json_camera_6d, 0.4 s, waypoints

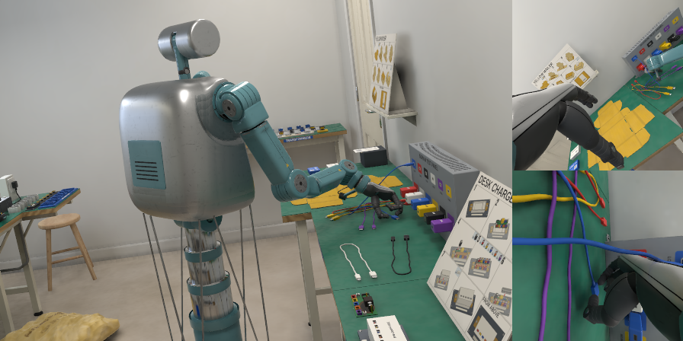R 460 157 2016, 34 85 -41, 92 -21 32, 13, tips 17 27 107, 17 67 108, 7 44 74. L -37 -208 2325, 40 90 18, -92 39 9, 96, tips 15 12 123, 21 -106 124, 4 -106 125. Base. Camera 1424, -15 -97 -20
{"right": {"position": [0.460, 0.157, 2.016], "rotation": [-0.190, 0.482, 0.855, 0.923, -0.210, 0.324], "gripper": 0.013, "thumb": [0.017, 0.027, 0.107], "index": [0.017, 0.067, 0.108], "middle": [0.007, 0.044, 0.074]}, "left": {"position": [-0.037, -0.208, 2.325], "rotation": [-0.011, 0.203, -0.979, -0.918, 0.387, 0.091], "gripper": 0.096, "thumb": [0.015, 0.012, 0.123], "index": [0.021, -0.106, 0.124], "middle": [0.004, -0.106, 0.125]}, "base": [0.000, 0.000, 0.000]}

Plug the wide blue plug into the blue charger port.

{"right": {"position": [0.441, 0.164, 2.012], "rotation": [-0.157, 0.365, 0.918, 0.950, -0.197, 0.241], "gripper": 0.013, "thumb": [0.017, 0.027, 0.107], "index": [0.018, 0.067, 0.108], "middle": [0.007, 0.044, 0.074]}, "left": {"position": [-0.037, -0.208, 2.325], "rotation": [-0.011, 0.203, -0.979, -0.918, 0.387, 0.091], "gripper": 0.096, "thumb": [0.015, 0.012, 0.123], "index": [0.021, -0.106, 0.124], "middle": [0.004, -0.106, 0.125]}, "base": [0.000, 0.000, 0.000]}
